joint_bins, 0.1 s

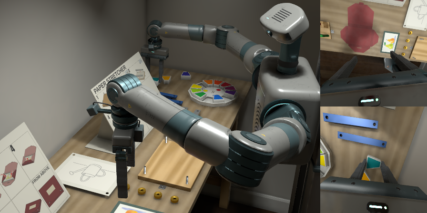R joints 73 75 -70 72 -95 92 -79, 550 -698 50, 0 0 -100, 97 -26 0, 53. L joints 137 63 -121 105 113 -97 39, 515 422 279, 0 0 -100, 0 -100 0, 128. Torso joints 618. Base. Camera 347 1451 1052, 7 -88 -47, -100 -9 2

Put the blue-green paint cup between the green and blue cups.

125 140 129 148 133 126 161 97 128 128 128 128 128 128 128 255 128 128 128 128
